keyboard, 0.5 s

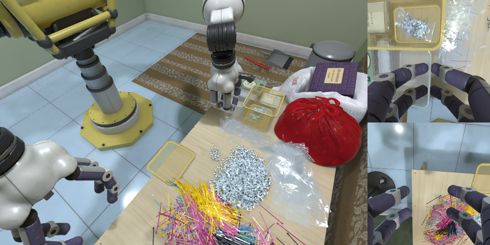R -281 474 116, 15 98 -9, 51 0 86, 88, tips 30 -57 234, 29 57 235, -29 57 235, -29 -57 235. L 162 604 611, 18 98 9, -51 17 -84, 3, tips 30 15 234, 29 -13 233, -29 -14 234, -29 14 234. Camera 1080, -6 77 64, 100 7 0

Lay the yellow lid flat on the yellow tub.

L> a23 r59 s13 k1 z120 thumb 0 62 1 index 0 -62 0 middle 0 -62 1 ring 0 62 0
